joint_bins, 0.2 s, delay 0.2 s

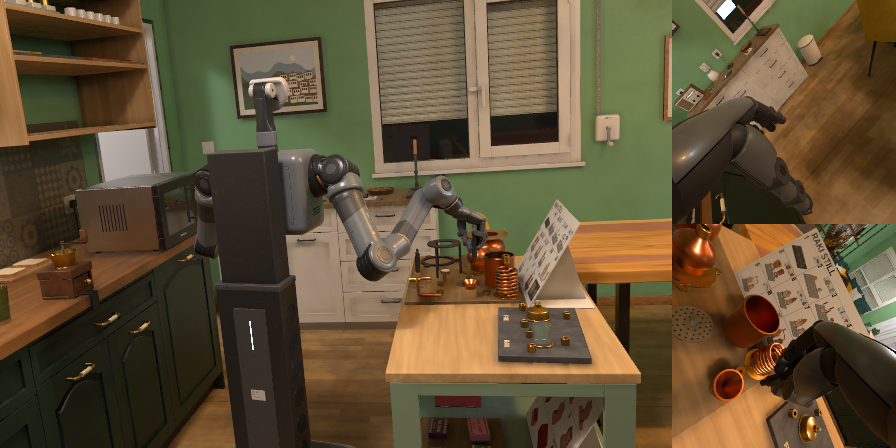R joints -26 25 31 133 8 -91 27, 294 -572 967, -17 -14 -98, 66 -75 -1, 8, tips 17 33 124, 24 58 125, 6 56 125, -14 42 57. L joints 15 23 13 126 28 -104 3, 520 346 1056, 1 0 -100, -100 9 -1, 96, tips 17 13 122, 29 -106 123, 6 -107 125, -18 -107 121. Torso joints 698. Base. Camera -1669 -895 1464, 91 37 -20, 36 -93 -8

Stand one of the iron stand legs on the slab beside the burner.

128 131 145 107 136 138 122 0 128 128 128 128 128 128 128 128 128 128 128 128 128 128 128 128 128 128 128 255 128 128 128 128 128 128 128 128 128 128 128 128 128 128 128 128
